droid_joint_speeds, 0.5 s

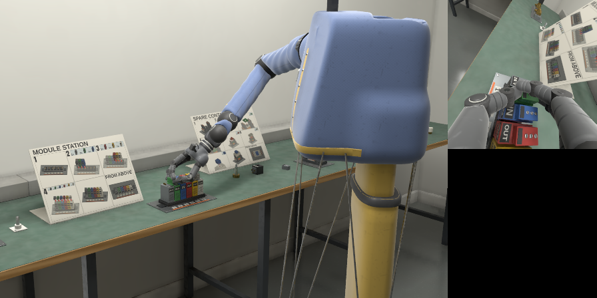R joints 55 71 -100 128 2 -36 134, 629 -253 110, 66 36 -66, 69 -63 36, 6, tips 0 -11 172, 15 -3 167, -15 38 180. Torso joints 889. Base. Camera 332 2079 853, 4 -97 -25, -100 -4 1

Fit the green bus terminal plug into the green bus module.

[-0.01, 0.00, 0.00, -0.01, 0.01, 0.01, -0.01, 1.00, 0.000, -0.002, 0.003, 0.000, 0.000, 0.000, 0.000, 0.000, 0.000, -0.001, 0.000, 0.000, 0.000]
